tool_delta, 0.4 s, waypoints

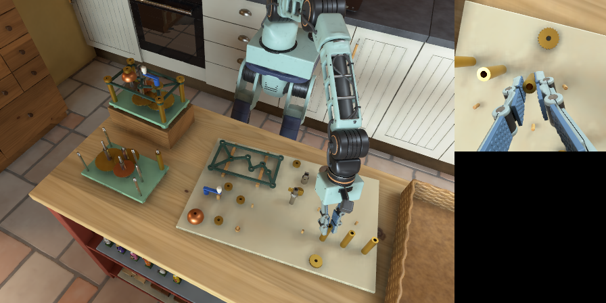R 291 793 385, 5 97 -24, -98 1 -18, 16. Base. Camera 1703, 1 77 63, 100 -1 0

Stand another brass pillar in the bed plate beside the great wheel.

R505502476500500500484 B500500500
